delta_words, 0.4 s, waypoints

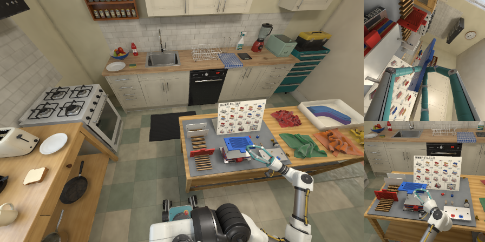R 448 780 362, -75 3 66, 6 -99 10, 3, tips 0 -13 198, 5 3 197, -3 3 198. Base. Camera 991, -1 79 61, 100 1 0

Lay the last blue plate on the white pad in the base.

R right 28 down 25 near 8 tipaway 10 tipleft 1 open 43t500535485i476473483m524470481
